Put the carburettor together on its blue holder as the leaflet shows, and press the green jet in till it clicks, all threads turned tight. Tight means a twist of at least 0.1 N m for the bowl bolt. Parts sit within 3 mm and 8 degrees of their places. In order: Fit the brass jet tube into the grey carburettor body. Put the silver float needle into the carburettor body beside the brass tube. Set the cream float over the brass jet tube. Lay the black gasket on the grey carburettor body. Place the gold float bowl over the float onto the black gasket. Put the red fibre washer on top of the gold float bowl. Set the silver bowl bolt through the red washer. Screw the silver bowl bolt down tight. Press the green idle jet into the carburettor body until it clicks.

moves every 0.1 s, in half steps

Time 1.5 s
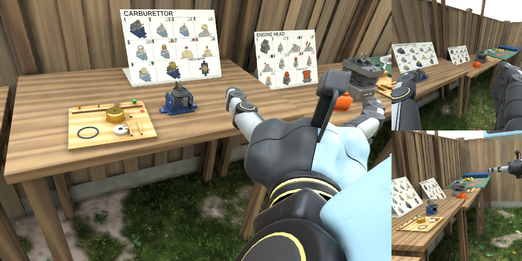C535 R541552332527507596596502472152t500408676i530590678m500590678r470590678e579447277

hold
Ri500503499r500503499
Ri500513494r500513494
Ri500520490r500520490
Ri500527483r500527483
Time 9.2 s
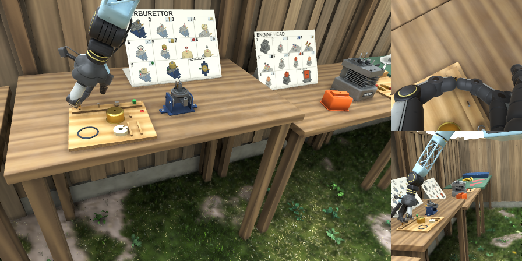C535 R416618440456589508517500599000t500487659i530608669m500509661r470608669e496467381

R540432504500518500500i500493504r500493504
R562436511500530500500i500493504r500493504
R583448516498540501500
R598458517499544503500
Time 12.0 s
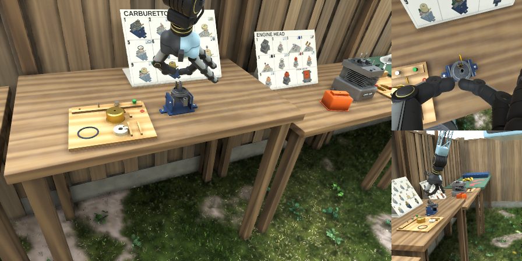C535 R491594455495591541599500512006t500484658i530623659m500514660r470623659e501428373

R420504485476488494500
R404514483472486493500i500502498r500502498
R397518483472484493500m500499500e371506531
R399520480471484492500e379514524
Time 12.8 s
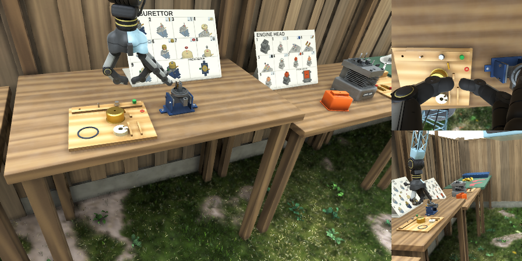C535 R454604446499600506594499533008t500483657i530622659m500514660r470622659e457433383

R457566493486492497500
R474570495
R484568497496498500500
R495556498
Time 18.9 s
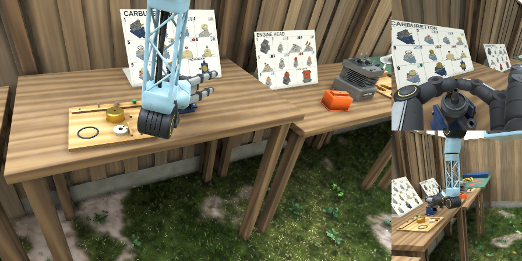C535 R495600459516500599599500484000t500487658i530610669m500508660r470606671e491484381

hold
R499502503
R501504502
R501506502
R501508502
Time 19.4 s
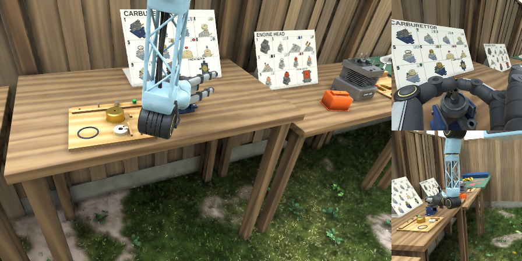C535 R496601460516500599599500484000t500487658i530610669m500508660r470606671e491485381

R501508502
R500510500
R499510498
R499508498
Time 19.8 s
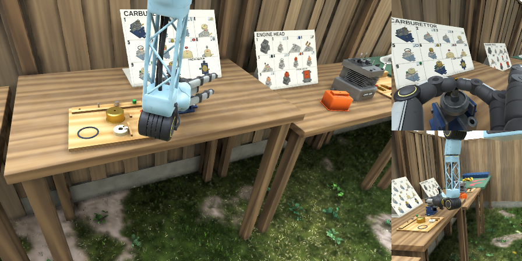C535 R496603460516500599599500484000t500487658i530610669m500508660r470606671e490487380

R500506500
R500506500
R500504500
hold
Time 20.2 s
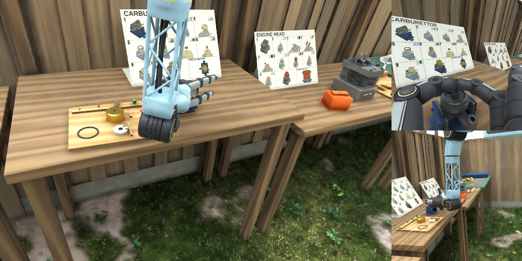C535 R496604460516500599599500484000t500487658i530610669m500508660r470606671e490488380

hold
Rt500502499i500501500m500498499
Rt500500501m500499500
Rt500499500m500501500
Ri500499501
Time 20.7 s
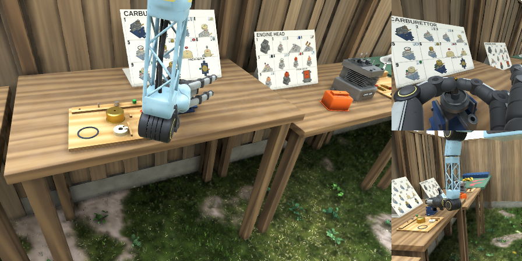C535 R496604460516500599599500484000t500487658i530610669m500509660r470606671e490488380

Rt500497500i500504497m500505500r500506496
Rt500494500i500509493m500507500r500512491
Ri500506495r500513491
Rt500497500i500507495m500504500r500512491
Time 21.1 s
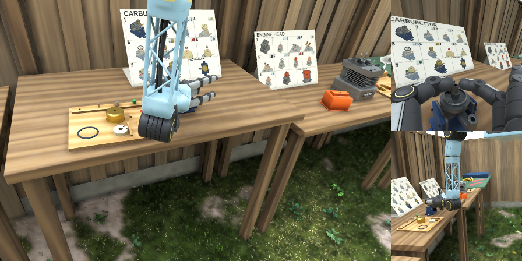C535 R496604460516500599599500484009t500482658i530612667m500515660r470616664e490488380

Ri500513489r500508494
Ri500512490r500504496
hold
Rr500504496
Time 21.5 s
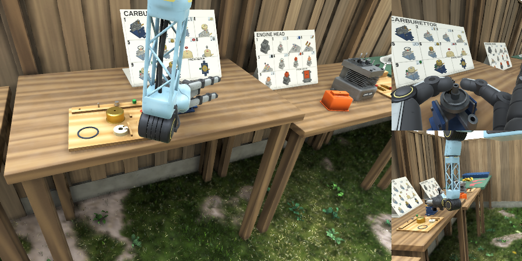C535 R496604460516500599599500484012t500481658i530623659m500516660r470620661e490488380

Rr500503497
Rr500503497
Rr500503497
R500494500r500503497
R497484499r500503497
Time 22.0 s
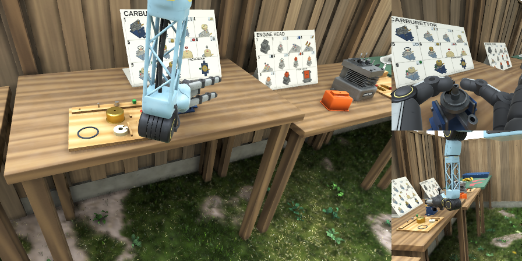C535 R496603460516500599599500484012t500481658i530624658m500516660r470618663e490488380

R490474497496498500500r500503497
R477470496487496499500r500503497
R458476490476494498500
R439490486468490499500e461410517
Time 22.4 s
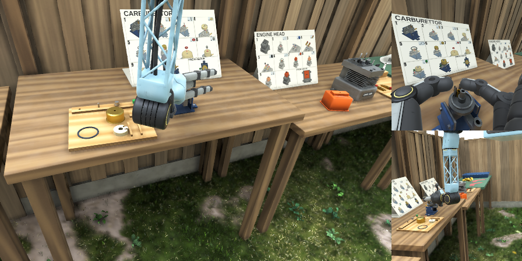C535 R489599459513511598599497487012t500481658i530624658m500516660r470616665e489477382

R425506481459488498500e452408516
R411518480450486497500r500506495
R404524478445484497500
R401524480444484498500
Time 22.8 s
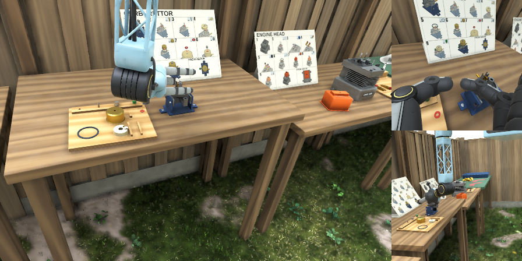C535 R471603454504543590600493499012t500481658i530624658m500516660r470618663e479459385

R401526480441482497500r500505496
R401526482441482497500r500505496e429424499
R404526483441484497500r500505496
R403526481444484498500r500504496
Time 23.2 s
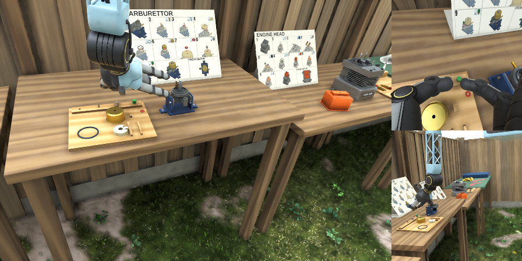C535 R451610449496575566599493513012t500481658i530624658m500516660r470623659e465444385

R406526482445484497500
R413526484447486496500r500503497
R421526489454488496500
R433524491461490498500r500505496
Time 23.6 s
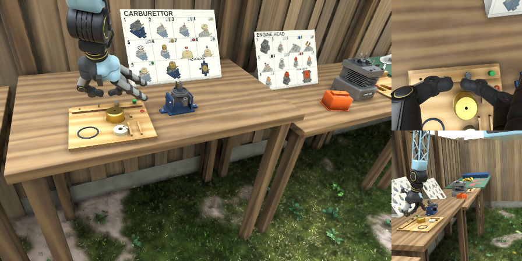C535 R436615446493591541597497523012t500481658i530624658m500516660r470622660e450440384

R452524492472492500500
R473520497483494500500r500502498
R489518498491496499500
hold
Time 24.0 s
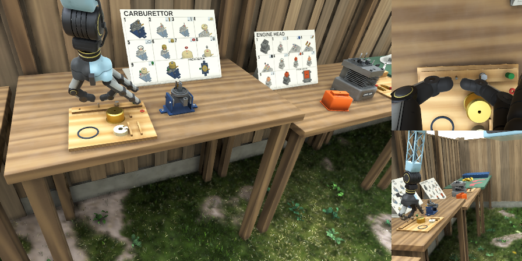C535 R428620444492596527596500528012t500481658i530624658m500516660r470625657e444444385

hold
hold
hold
R500508500
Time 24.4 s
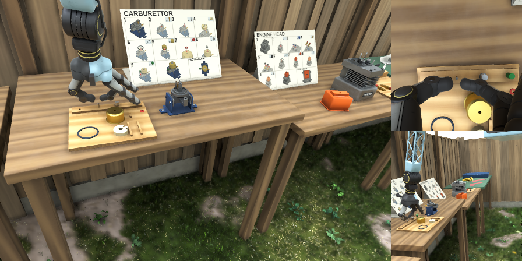C535 R429620444492596527596500528012t500481658i530624658m500516660r470625657e444444385

R500514500
R500516500
R501512502
R500510500
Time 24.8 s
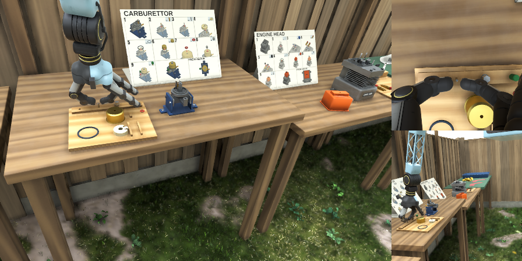C535 R428623445492596527596500528012t500481658i530624658m500516660r470625657e444447385

R500506500
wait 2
Rt500504500m500496500
Rt500505500m500495500
Rt500505500m500495500
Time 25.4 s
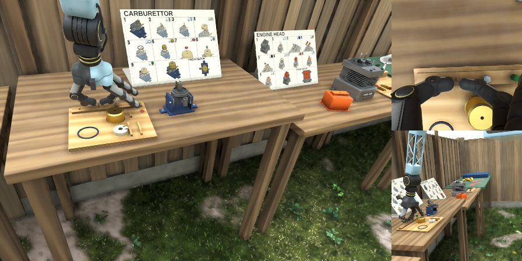C535 R428623445492596527596500528006t500484658i530624658m500514660r470625657e444448385

Rt500504500m500495500
Rt500504500m500495500
Rt500504500m500496500
Rt500500499m500499499
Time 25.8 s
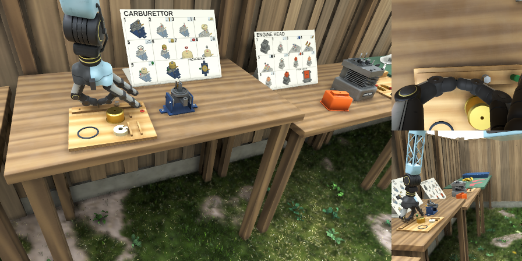C535 R428623445492596527596500528000t500488658i530624658m500509661r470625657e444448385

Rt500501498i500499501m500496497r500497502
Rt500502498i500495504m500494497r500493506
Ri500492507m500495497r500493506
Ri500492506r500492506
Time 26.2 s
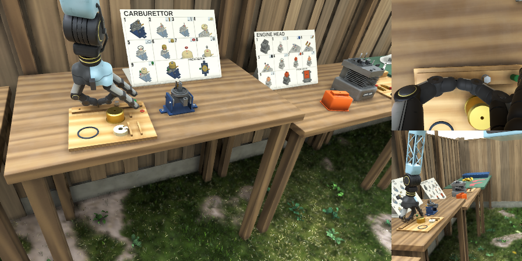C535 R428623445492596527596500528000t500487658i530621661m500508660r470620660e444448385

R500494500i500492506r500492506
R500482500i500493505r500492506
R507462502500502500500i500492505r500492505
R520442503500504500500r500492505
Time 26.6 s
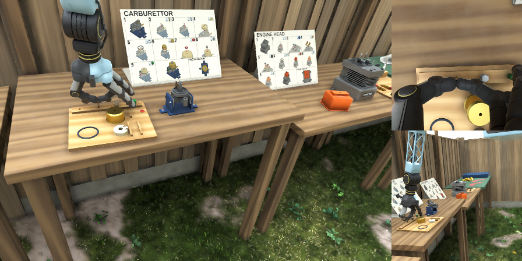C535 R429620445493596527596500528000t500487658i530610669m500508660r470610669e444444385

R541432508500508500500i500495503r500494504
R565438514500512500500i500495503r500494503
R586452519498518501500
R598464523498520501500
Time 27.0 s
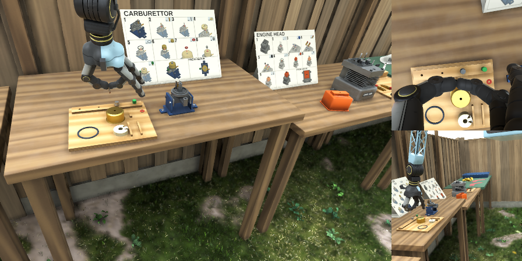C535 R438608447494596528598500521000t500487658i530604672m500508660r470602673e451434383

R605472523500520500500
R607474524500520500500i500498501r500499501
R607476524500522500500
R608476526500522500500
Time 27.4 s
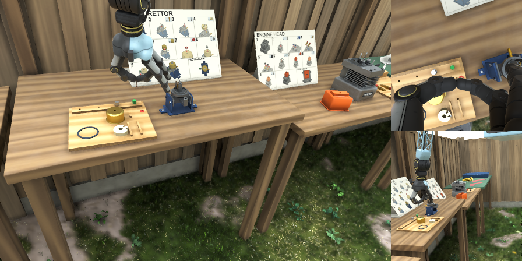C535 R463602452499596528600500504000t500487658i530602673m500508660r470600674e463430382

R605478525500522500500
R601480524500520500500
R596484522500518500500e545504496
R584488520500516500500e541506495
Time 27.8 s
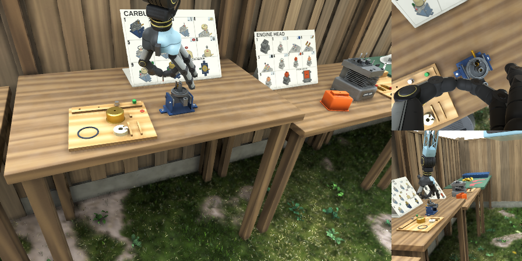C535 R484598457502596527600500490000t500487658i530601673m500508660r470600674e473430381

R565496514499514498500e530512500
R540504509501510497500e517510500
R517508504e505510502
Re499508503
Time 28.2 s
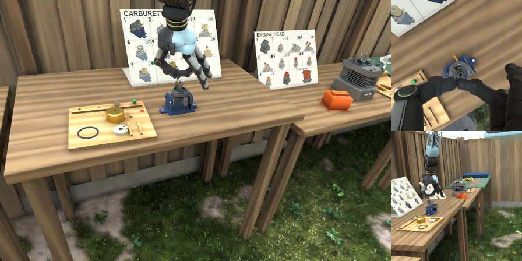C535 R493598459505596527599500483000t500487658i530601673m500508660r470600674e478432381

hold
R499500498
hold
R501502502
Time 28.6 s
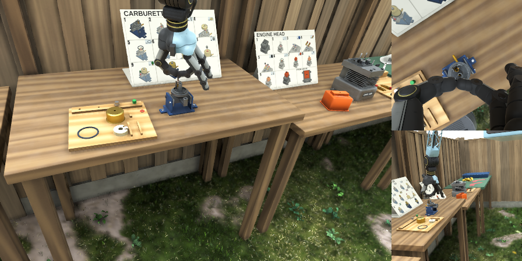C535 R493598459505596527599500483000t500487658i530601673m500508660r470600674e478432381

R503502507
R502504512
R503504514
R502504512
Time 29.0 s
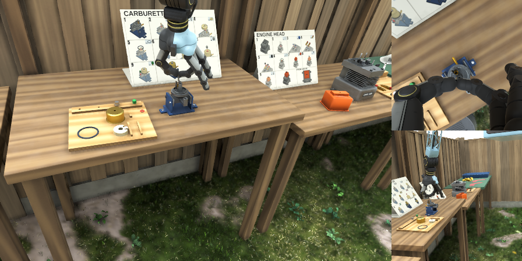C535 R494599461505596527599500483000t500487658i530601673m500508660r470600674e478434381

R504504509
R502508506
R501510502
R500510500
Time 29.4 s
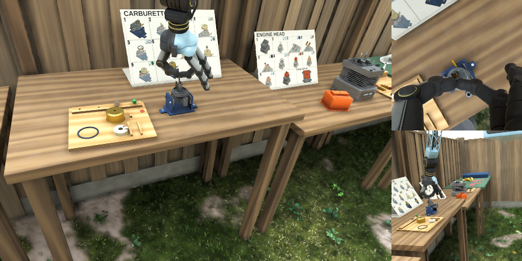C535 R494601463505596527599500483000t500487658i530601673m500508660r470600674e478436382

R500510500
R500510500
R500512500
R500512500
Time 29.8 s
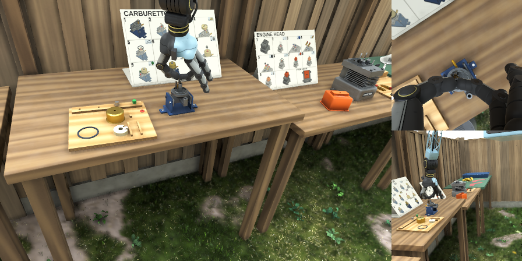C535 R494603463505596527599500483000t500487658i530601673m500508660r470600674e478438382

R500510500
hold
hold
hold
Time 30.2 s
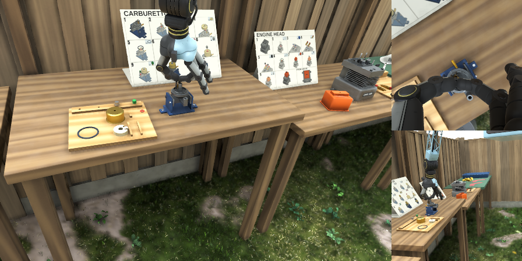C535 R494604463505596527599500483000t500487658i530601673m500508660r470600674e478439382

Rt500501499i500499500m500497499
Rt500500499i500499500m500499500
Rt500499500i500501500m500501500
Rt500499500i500504498m500502500r500503498
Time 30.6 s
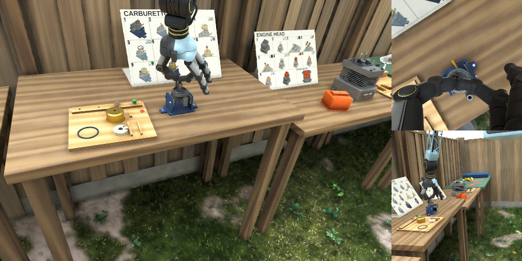C535 R494604463505596527599500483000t500487658i530601673m500508660r470600674e478439382

Rt500495500i500513492m500506500r500514492
Rt500494500i500515490m500507500r500516490
Rt500496500i500516489m500506500r500515489
Rt500498500i500512491r500510492
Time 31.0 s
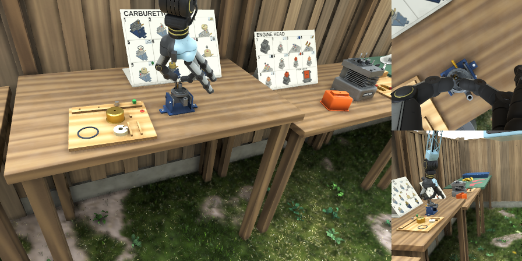C535 R494604463505596527599500483010t500482658i530617664m500515660r470615665e478439382

Ri500507494r500509493
Ri500503497r500506495
Ri500502498
Ri500505496
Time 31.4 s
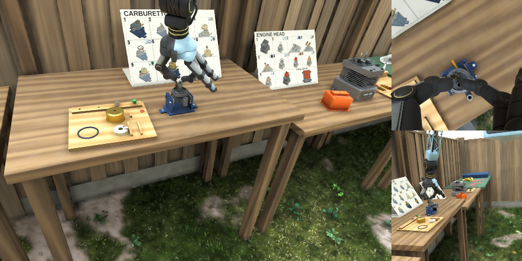C535 R494604463505596527599500483011t500482658i530621660m500516660r470624658e478439382

Rr500501499
Ri500502498
hold
R499496498t500497500m500503500
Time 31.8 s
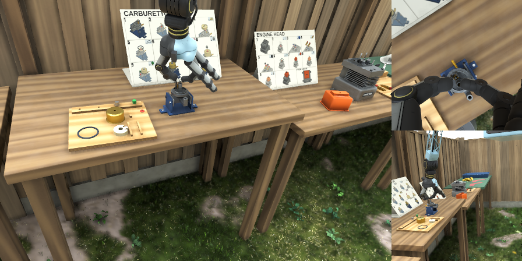C535 R494604463505596527599500483011t500481658i530625657m500516660r470624657e478439382

R497488497t500493500m500507500
R489486487500504500500t500490500m500510500
R477490472500508500500t500488501m500511500
R462498455502512499500t500488502m500511500
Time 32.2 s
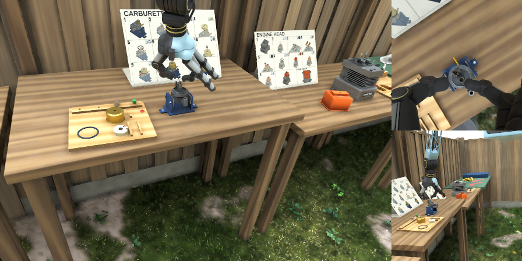C535 R493602461505596527598500481026t500474658i530624657m500524660r470624657e475436382

R447508439504516499500t500492501
R438518427504520499500
R434524422504520499500t500498499
R434526422503520497500
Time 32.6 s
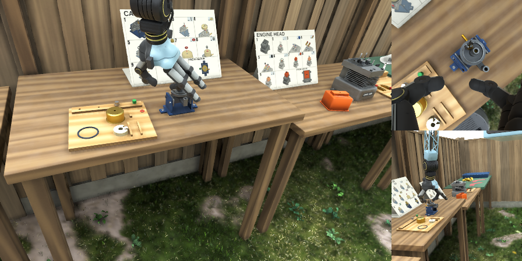C535 R481605447510595529595500468044t500465658i530624657m500533660r470624657e463432382

R434528420501520497500
R434528420502522499500
R434528420504522499500
R437528423504520499500
